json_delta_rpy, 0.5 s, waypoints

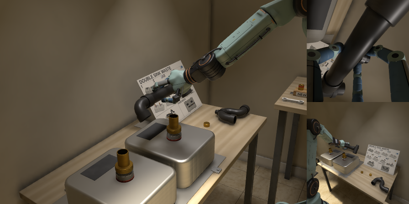R 627 101 310, 84 -18 -50, 50 -9 86, 42, tips 0 -39 147, 20 13 145, -21 11 145. Base. Camera 197 1108 725, 38 -84 -39, -92 -40 -5

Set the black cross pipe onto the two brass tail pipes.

{"arm": {"position": {"x": -27.6, "y": 125.6, "z": 19.7}, "rotation": {"roll": -10.1, "pitch": -33.2, "yaw": 3.6}, "grip": 0.19, "thumb": {"thumb_x": 0.0, "thumb_y": 24.2, "thumb_z": -8.0}, "index": {"index_x": -5.4, "index_y": -15.5, "index_z": -5.8}, "middle": {"middle_x": 3.7, "middle_y": -12.3, "middle_z": -4.0}}, "base": {"forward": -0.1, "left": -0.1, "turn_left": 0.0}}
